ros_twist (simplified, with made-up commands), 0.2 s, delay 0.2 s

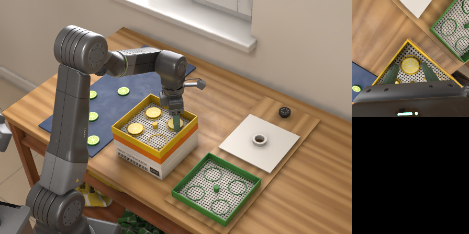R 518 -199 128, 0 0 -100, -92 -40 0, 63. Base. Camera -714 -621 1352, 69 24 -68, 28 -96 -4

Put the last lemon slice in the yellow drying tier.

twist: {linear: {x: 0.028, y: 0.152, z: 0.111}, angular: {x: 0.00, y: 0.00, z: 0.00}}
gripper: {position: 0.063}
cmd_vel: {linear: {x: 0.000, y: 0.000}, angular: {z: 0.00}}
